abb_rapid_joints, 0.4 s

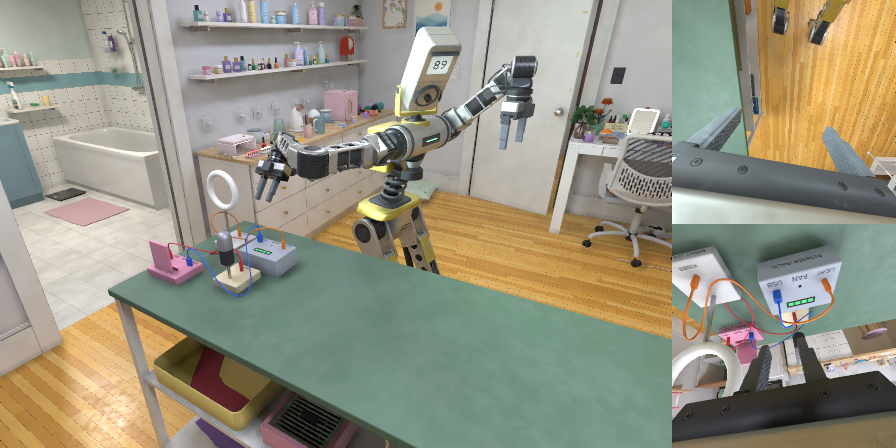R joints -39 94 -143 121 -62 -115 -124, -189 -532 1015, 15 -62 -77, 97 23 0, 36. L joints 132 3 -100 70 -48 98 -114, 402 -32 1198, 0 0 -100, 0 100 0, 110. Torso joints 402. Base. Camera 849 -1260 1485, -63 65 -42, 72 69 -2
T_ROB_R: MoveAbsJ [-39.5,94.1,-142.6,120.5,-61.8,-115.2,-123.9], vmax, fine, tool0;
T_ROB_R: g_MoveTo 35.8;
T_ROB_L: MoveAbsJ [132.0,3.4,-100.0,70.3,-48.3,98.1,-113.9], vmax, fine, tool0;
T_ROB_L: g_MoveTo 110.0;
Set_torso [402.0];
Set_base [0.0,0.0,0.0];

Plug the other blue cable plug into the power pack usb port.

Stop;
